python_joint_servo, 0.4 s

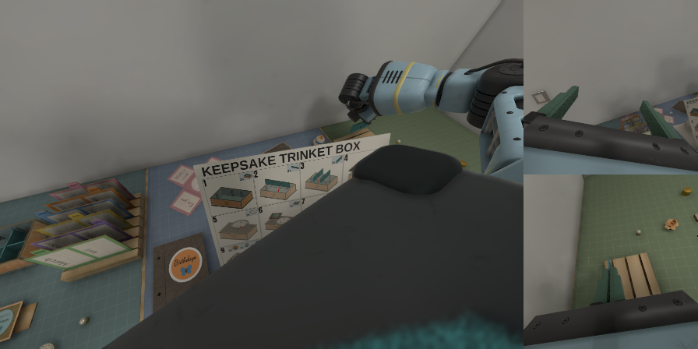R joints 118 76 -118 82 -127 82 115, 428 -714 89, -10 -67 -73, -99 15 1, 2. L joints 49 63 55 123 -77 85 -16, 339 432 551, 87 -48 -7, -47 -79 -39, 110. Torso joints 434. Base. Head -34 53. Camera 161 -42 534, 50 -34 -80, -56 -83 0
right.servo_j([2.064, 1.320, -2.062, 1.427, -2.218, 1.429, 2.008])
right.gripper.move(0.002)
left.servo_j([0.849, 1.108, 0.954, 2.148, -1.340, 1.480, -0.277])
left.gripper.move(0.110)
torso.move(0.434)
base.move(0.000, 0.000, 0.000)
head.move(-0.599, 0.920)

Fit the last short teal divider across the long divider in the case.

right.servo_j([2.182, 1.365, -1.971, 1.618, -2.244, 1.591, 1.894])
right.gripper.move(0.000)
head.move(-0.598, 0.920)
